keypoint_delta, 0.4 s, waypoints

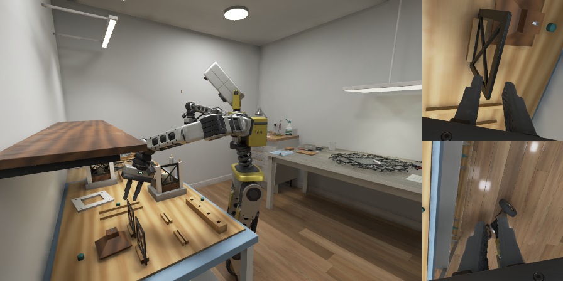R -157 195 1481, 0 100 0, 51 0 86, 14. L -324 344 711, -31 93 -20, -78 -37 -51, 26. Base. Camera 486, 0 17 99, 100 1 0

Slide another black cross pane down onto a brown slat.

R500500500 L457557471571533546576499550 B500500500
